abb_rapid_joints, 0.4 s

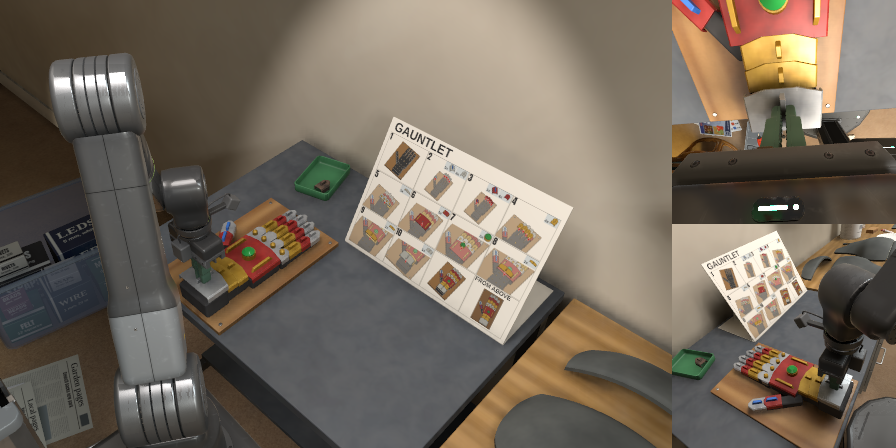R joints -59 31 110 1 39 55, 302 282 72, -1 0 -100, 6 -100 0, 5. Torso joints 446. Base. Camera -113 -556 1057, 49 53 -69, 73 -68 0
MoveAbsJ [-59.2,31.1,110.1,0.7,38.8,55.2], vmax, fine, tool0;
g_MoveTo 4.8;
Set_torso [446.0];
Set_base [0.0,0.0,0.0];

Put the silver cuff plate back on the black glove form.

MoveAbsJ [-59.4,33.0,110.6,0.0,36.5,56.1], vmax, fine, tool0;
g_MoveTo 0.0;
